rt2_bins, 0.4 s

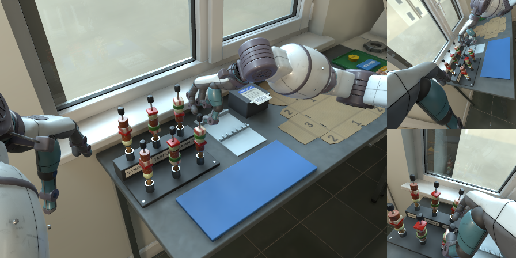R 724 -38 995, 9 33 -94, 97 -25 0, 20, tips 24 28 134, 25 83 135, 9 55 84. L 693 384 1117, 0 0 -100, -54 84 0, 119, tips 22 14 152, 30 -130 154, 6 -130 154. Base. Camera 207 548 1576, 53 -57 -62, -75 -66 -3

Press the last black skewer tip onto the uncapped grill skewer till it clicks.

0 85 108 161 128 128 128 174 125 121 139 127 136 135 128 127 134 128 128 128 128 128 128 0 128 128 128 128 128 128 128 128 128 128 128 128
